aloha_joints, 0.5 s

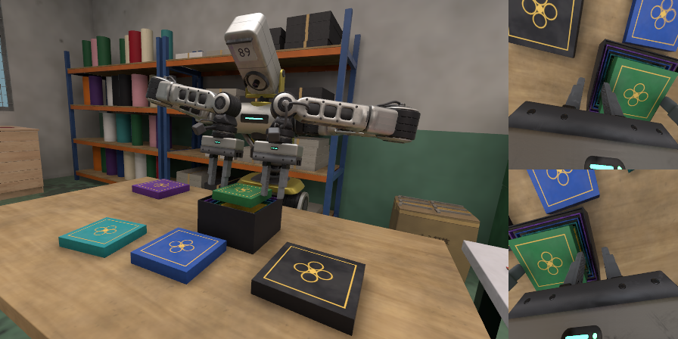R joints 104 5 -99 94 -85 81 -92, 402 57 929, 15 -1 -99, 1 -100 1, 32. L joints 89 59 -84 121 85 -91 63, 403 222 929, 16 0 -99, 1 -100 0, 32. Torso joints 354. Base. Camera 949 459 1097, -87 -46 -19, -48 88 5
[1.559, 1.028, -1.457, 2.119, 1.479, -1.592, 1.097, 0.29, 1.810, 0.080, -1.730, 1.647, -1.491, 1.419, -1.597, 0.29, 0.354, 0.000, 0.000, 0.000]

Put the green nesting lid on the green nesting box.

[1.550, 1.016, -1.465, 2.111, 1.473, -1.589, 1.101, 0.30, 1.798, 0.083, -1.738, 1.648, -1.505, 1.403, -1.599, 0.30, 0.354, 0.000, 0.000, 0.000]
